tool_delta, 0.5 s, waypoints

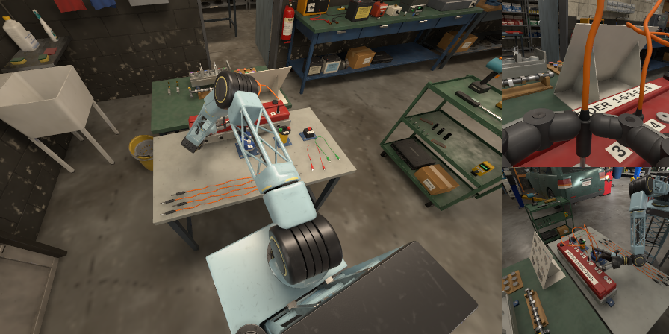R -203 756 949, 37 6 93, 93 1 -37, 7, tips 0 -17 156, 30 108 170, 0 13 159, -30 95 175. Base. Camera 975, 0 81 59, 100 0 0

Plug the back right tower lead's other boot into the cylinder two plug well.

R487499503500500500493t500517490i500501500m500472480r500500500 B500500500
